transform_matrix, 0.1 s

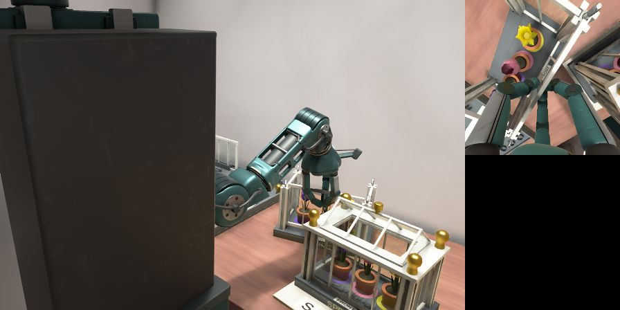R -36 -621 130, -9 -13 -99, -29 95 -10, 3, tips 0 -14 153, 6 3 151, -7 4 152. Base. Camera -457 202 573, 63 -70 -34, -74 -67 2
matrix: -0.952 -0.291 -0.091 -0.036 -0.278 0.952 -0.128 -0.621 0.123 -0.097 -0.988 0.130; gripper: 0.003; thumb: 0.000 -0.014 0.153; index: 0.006 0.003 0.151; middle: -0.007 0.004 0.152
base: 0.000 0.000 0.000

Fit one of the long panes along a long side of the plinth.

matrix: -0.952 -0.291 -0.091 -0.036 -0.279 0.952 -0.130 -0.620 0.124 -0.098 -0.987 0.120; gripper: 0.000; thumb: -0.001 -0.003 0.148; index: -0.003 -0.007 0.144; middle: 0.004 -0.003 0.145
